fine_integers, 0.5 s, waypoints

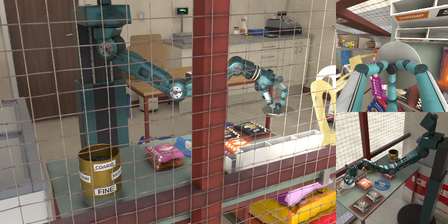R 530 550 1009, 26 43 -86, -44 -74 -50, 22, tips 0 -19 152, 16 9 152, -17 10 152. Camera 1514 -489 1449, -84 44 -32, 47 88 -1
53007,54967,100890,-25331,6930,-1855,2159,0,-1907,15209,1634,943,15158,-1675,967,15190

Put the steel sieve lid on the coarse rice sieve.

62692,38078,103446,-24848,9413,-2319,715,0,-685,14674,220,114,14344,-133,72,14347
